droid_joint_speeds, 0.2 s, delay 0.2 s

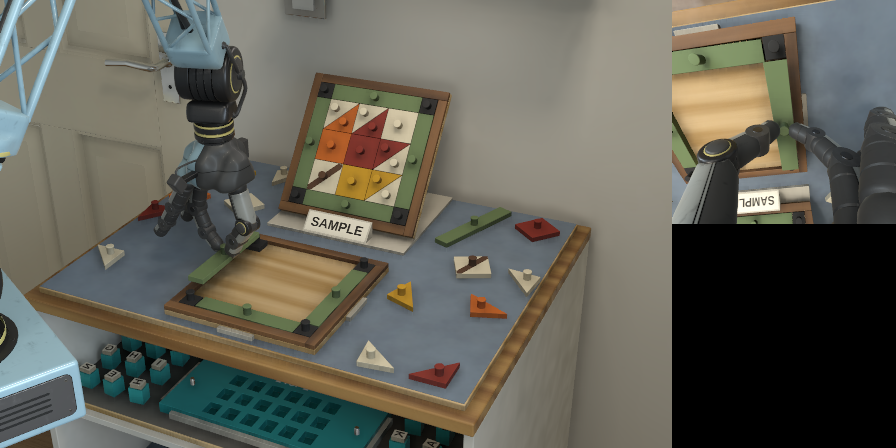R joints 4 24 30 127 -22 33 -66, 528 189 83, 1 1 -100, -31 95 0, 10, tips 0 -17 176, 30 109 170, 0 16 178, -30 109 169. Torso joints 483. Base. Camera -130 -1101 864, 50 73 -47, 82 -57 -2

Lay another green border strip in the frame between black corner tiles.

[-0.01, 0.02, -0.02, 0.03, -0.04, -0.09, 0.01, 1.00, 0.000, 0.000, 0.000, 0.000, 0.000, 0.000, 0.000, 0.000, 0.000, 0.000, 0.000, 0.000, -0.001, 0.000, 0.000, 0.00]
